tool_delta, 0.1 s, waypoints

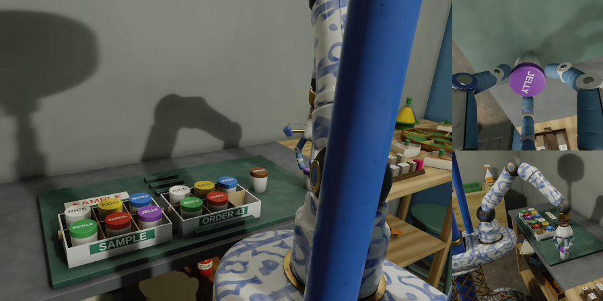R 267 378 930, 0 100 0, 31 0 95, 52, tips 0 -33 147, 30 17 147, -30 18 147. Base. Camera 453, 2 34 94, 100 -4 0

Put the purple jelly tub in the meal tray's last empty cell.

R500500499500500501479t500507500i494497500m506496500 B500500500
